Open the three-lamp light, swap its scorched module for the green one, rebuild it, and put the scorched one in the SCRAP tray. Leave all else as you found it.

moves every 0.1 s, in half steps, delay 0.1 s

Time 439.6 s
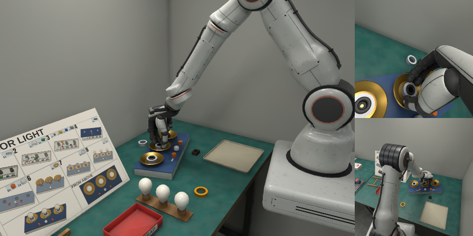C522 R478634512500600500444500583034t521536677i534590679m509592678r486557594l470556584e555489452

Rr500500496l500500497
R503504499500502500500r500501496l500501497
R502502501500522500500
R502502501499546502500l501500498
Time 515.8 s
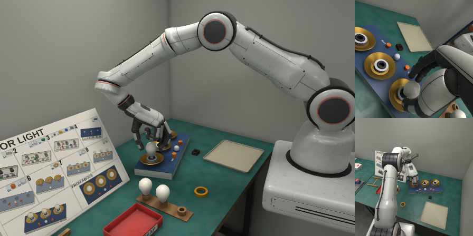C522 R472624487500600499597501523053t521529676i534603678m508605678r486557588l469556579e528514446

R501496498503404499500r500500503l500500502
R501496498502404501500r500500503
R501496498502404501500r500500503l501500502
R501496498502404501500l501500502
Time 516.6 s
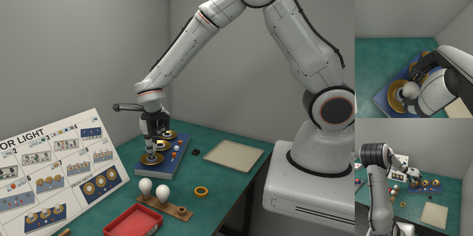C522 R471624486501600500486500599052t521529676i533603678m508603678r486557594l470556584e550487434

R504498495499410502500i500494500
R506498496499446502500t500499500i500494500m500495500
R505498498499482502500i500494500m500495500
Ri500494500m500495500
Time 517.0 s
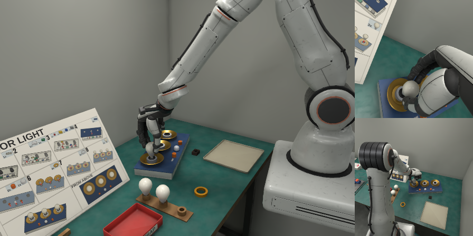C522 R472624485501600501438500579043t521532677i534595678m509597678r486557594l469555584e560482437

Ri500494500m500495500
Ri500499499m500499500
Rt500506499i500497498m499499499r500500499
Rt501512498i499494498m499496498r500500496l501501497
Rt501518497i499490498m499492497l501501496
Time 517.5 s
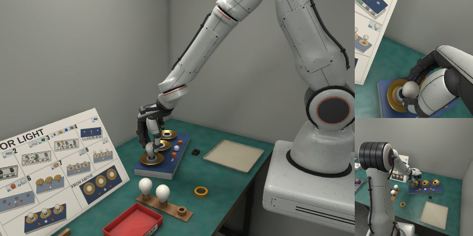C522 R471624485500600500439500579040t521532676i534592678m509594678r486557594l469555584e560482437

R502498501500506500500t501517496r500500496
R501498503500540500500t501517496i498489497m500491497r500500496l501501496
R501498503500576500500t502518496i498489497r500500496
R502498501500594500500r500501496l501501497
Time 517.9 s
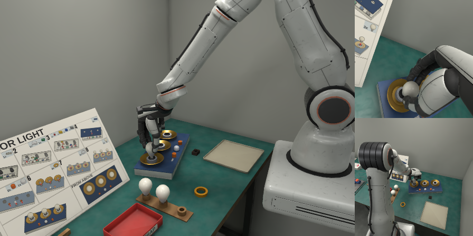C522 R471624485500600500449500586035t521535676i534590678m508592677r486557589l470556580e558482436

R502498501500596500500m500492498r500501496l500501497
R502498501501596498500
R502498501499596497500r499501496l500501497
R502498501498598499500
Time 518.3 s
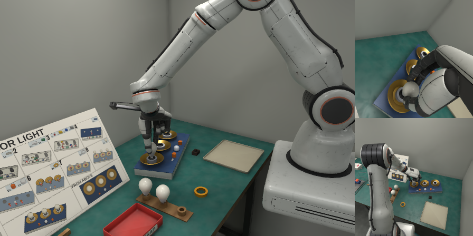C522 R471624486499600500519500598035t520534676i534589678m509592677r486558584l470558575e546490434

R502500501500596500500r499501497l500501498
R502500501500596500500
R502498501498598499500r500502498l500501499
R501500503498598499500
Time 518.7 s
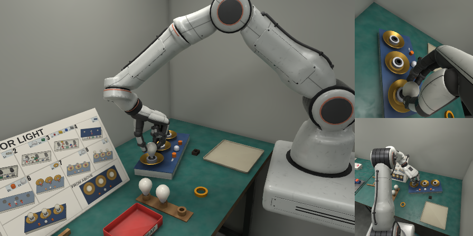C522 R472624486500600501580500560035t520535676i534589678m509592678r486559581l469559573e534504439

R499500502497596501500
R502498501497596501500
R502498501499596502500
R502498501499596502500
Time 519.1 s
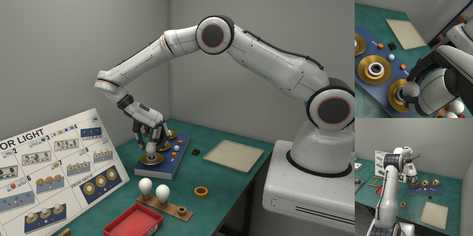C522 R473624486501600501600499490034t521535676i534590678m509592678r486560580l469560572e527518450

R501498503498588504500t502513498i498492498m500493498r500501500
R501498503498556504500t501505499i499497499m500498499
Rt500499500i500501500m500501500r500499500
Rt500499500i500501500m500501500r500499500
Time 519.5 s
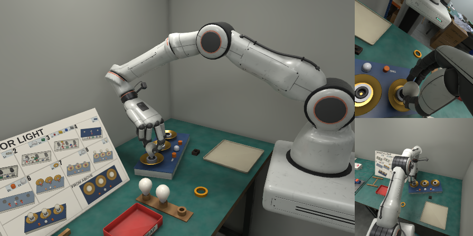C522 R473624486501600501576500435035t521535676i534590678m509593678r486561580l469560572e529521458

R501498503499492502500t500498500i500501500m500501500
R501500503499458502500t500497500i500502500m500502500
R501500503500424500500t500494500i500506500m500507500r500500502l500499502
R500498500501406498500t500494500i499512499m500509499r500497504l500500504
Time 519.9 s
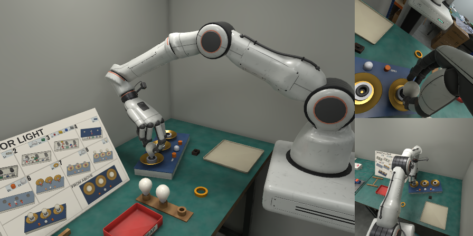C522 R473624486499600500583500445040t521533676i534594679m509596678r486560580l469560572e529521457

R498498499503402499500t500498500i499510499r500498508l500498505
R498498499502402501500i500505500m500502500r500499506l501497508
R500498500503402499500i500499500r500500504
R500496500503404499500t501501500r500500503l501498504
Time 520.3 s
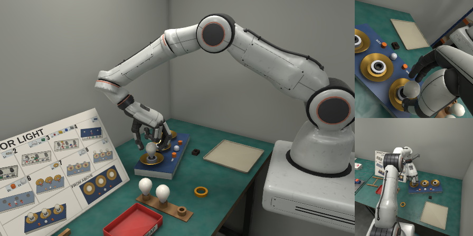C522 R472624486499600499599501514055t521529676i533605678m509605678r486557587l469557579e528514446

R501496498503404499500i500499500m500499500r500500503l501500502
R501496498502402501500r500500503l501500502
R501496498502404501500r500500503
R503496499502404501500r500500503
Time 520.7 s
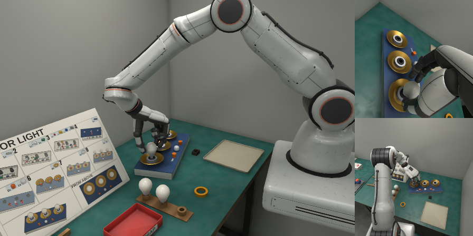C522 R471624486500600499563501577052t521530676i534603678m509603678r486557591l470556583e537500437

R502498496502404501500
R503498499502404501500
R503496499501404503500t500502500i500497500m500497500
R503496497501404503500t500504500i500495500m500495500
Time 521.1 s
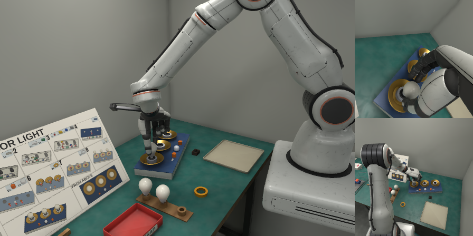C522 R471624486501600500495500600052t521530676i534603678m509603678r486557594l470556584e550488435

R504498495501410503500i500495500m500495500
R506500496499444502500t500499500i500495500m500495500
R505498498i500495500m500495500
Ri500495500m500495500
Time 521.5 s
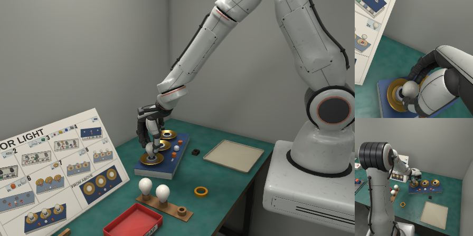C522 R472624485501600501439500579044t522532676i534597678m509597678r486557594l470556584e559482437

Ri500495500m500495500
Ri500495500m500500499
Rt500502500i500499500m500498499
Rt500508499i499497499m500496498r499500498l500500499
Rt501515498i499494498m500492498r500500496l500500496
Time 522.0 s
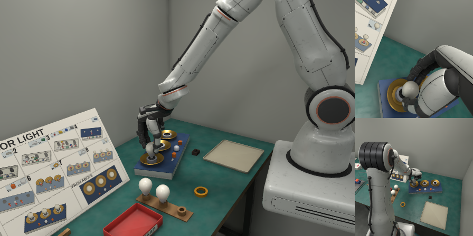C522 R471624485500600500439500579042t521530676i534592679m509594678r486557594l470556584e560482437

R503498499500504500500t501517496i499491497m499491497r500500496l501500496
R502498501500536500500m499491497r500500496l501501496
R501498503499574502500t501517497i498490498m500489497r500500496l501501496
R501498503500594500500i498490498r500500496
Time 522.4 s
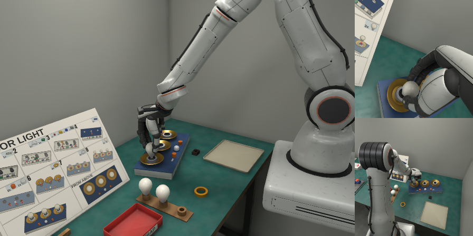C522 R471624485500600500448500585035t521535676i534591678m508592677r486557589l470556580e558482436

R502498501501596498500m500491497r500501496l500501497
R501500498501598498500t502519496i499492498r500501496l500501497
R501500498500598500500
R500500500498596499500t503518496r499501497l500501497
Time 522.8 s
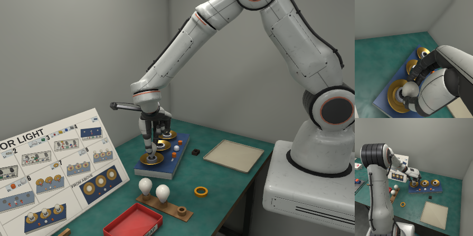C522 R472624486499600500518500598035t520535676i534590678m509591678r486558584l470558576e546490434

R501500503498596499500
R499500502498596499500i498491497r499502498l500501498
R499500502498596499500
R501500503498596499500
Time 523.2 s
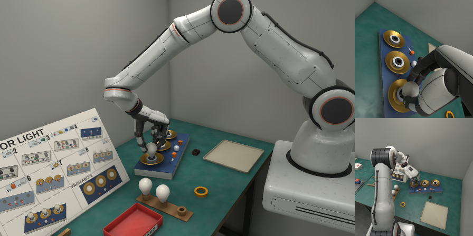C522 R472624486500600501579500561035t520535676i534590678m509592678r486559581l469559573e533504439

R501500503499598502500t504517496r500502499
R501500503499598502500
R501498503497596501500
R501498503497596501500
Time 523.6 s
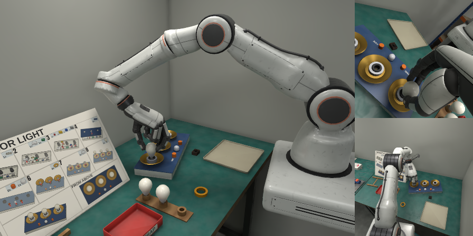C522 R473624486500600501600500492035t520536676i534591678m509592678r486561580l469559572e527517449

R503498503499592502500t503513497i498492498m500491497
R503498503499560502500t501505499i499497499m500497499
R502498505498522504500t499500500i500501500m500501500
Rt500499500m500501500
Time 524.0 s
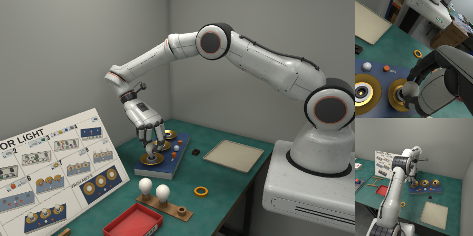C522 R473624486501600501576499435036t521535676i534591678m509593678r486561580l469559572e529522459

R503498503499496502500t500498500i500501500m500501500
R501498503500462500500t500497500i500502500m500502500
R500500504500424500500t500495500i500506500m500506500r500499501l500499501
R499500502502408501500t500494500i500510499m500509499r500496504l500498505
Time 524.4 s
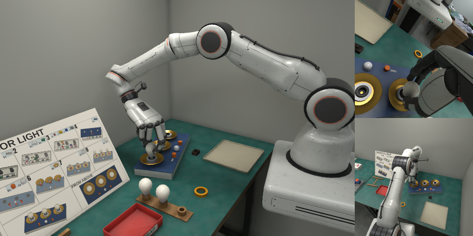C522 R473624486500600500583500444040t521533676i534593678m508596679r486561580l469559572e528522457

R500498500502404501500t501497500r500497509
R501496498503402499500t501500501i500504500m500503500l501498508
R500498500503402499500t501501500r500500505l501500505
R500498500503404499500t500501500r500500503l500501504
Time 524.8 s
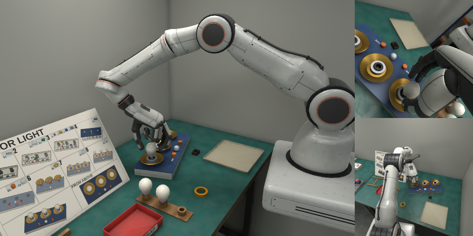C522 R472624486499600499599501512054t521529677i534603678m508604678r486557588l469557578e528514447

R500496500503402499500r500500503l500500502
R501496498503404499500r500500503l500500502
R501496498502402501500r500500503l501499501
R501496498502404501500l501499501
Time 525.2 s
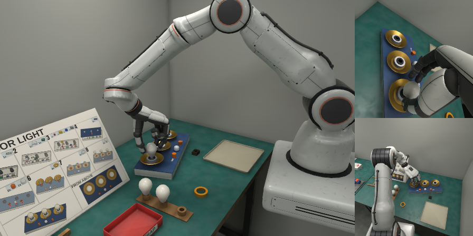C522 R472624486500600500565500576053t521530677i534603678m508604678r486557592l469557583e536500437

R501496498502406501500l501499501
R501498498502402501500
R503498499501402503500t500502500i500497500m500497500
R503496497501404503500t500505500i500494500m500495500l500500501
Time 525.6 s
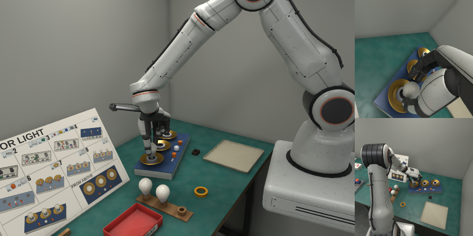C522 R471624486501600500497500600053t521530676i534603678m508604678r486557594l470556584e549488435

R503496497499408502500m500495500
R504498495499442502500t500499500i500494500m500495500
R505498498499480502500i500494500m500495500
Ri500494500m500495500
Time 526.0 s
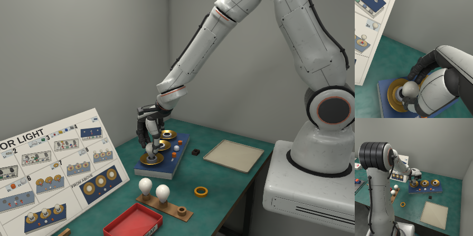C522 R471624485501600500439500580044t522532677i534597678m508598678r486557594l470556585e559482437

Ri499494500m501495500
Ri499499500m501494500
Rt500503500i499497499m500499499
Rt500509499i499495498m499497498r500500498l501500498
Rt501515498i499492498m499494497r500500496l501500496
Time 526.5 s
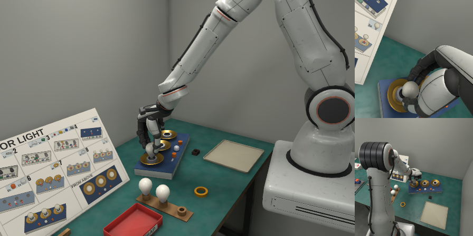C522 R471624485500600500439500579040t522531677i534592679m509592679r486557594l470556585e560482437

R503498499500506500500t501518496i499489497m500491497r500500496
R502498501500540500500r500500496l501501496
R501498503500576500500t502518496i498487497m500490497r500500496l501501496
R502498501500592500500t502519496i498488497r500500496
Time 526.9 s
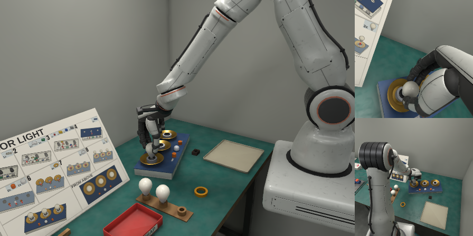C522 R471624485500600500450500586036t521534676i534591678m509592678r486557589l470556580e558483436

R502498501500596500500i498489497r500501496l500501497
R502498501501598498500r500501496l500501497
R502498501501598498500
R500500500498596499500t503520496r499501496l500501497
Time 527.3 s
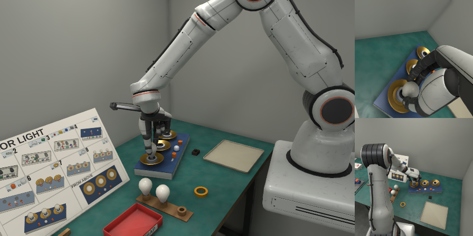C522 R472624486499600500519500598036t520533677i534590678m509591678r486558584l470558576e546490434

R500498500498596499500
R500498500498596499500
R500498500498596499500t504519496r500502499l500501499
R502498501498596499500
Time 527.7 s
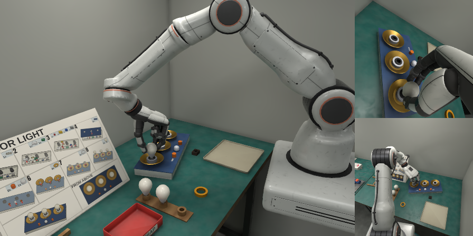C522 R472624486500600501580500560035t520534677i534590678m509592678r486558580l469559573e533504439

R501500503499596502500
R501498503499596502500t504519496r499502499
R501498503497596501500
R501498503497598501500
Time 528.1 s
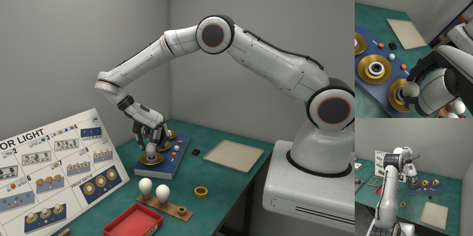C522 R473625486501600501598499481036t521534677i534590678m509592678r486561580l469560572e527520452

R501498503499590502500t503514497i499491497m500493497
R501498503498556504500t501505499i500497499m500497499
R502498505498520504500t500499500i500501500m500501500r500499500
Rt500498500m500501500
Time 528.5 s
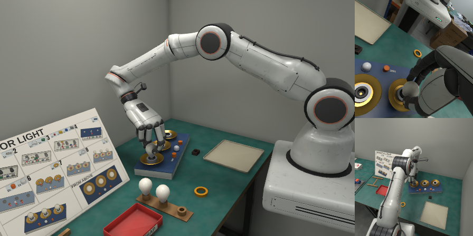C522 R473625486501600501576500435036t521534677i534591678m509592678r485561579l469560572e529522458

R501498503499492502500t500498500i499501500m500501500
R501498503499458502500t500497500i499502500m500502500r500501500
R501498503502422501500t500495500i500506500m500506500r500500502l500499502
R500498500502406501500t500495500i500512499m500510499r500499502l500500504
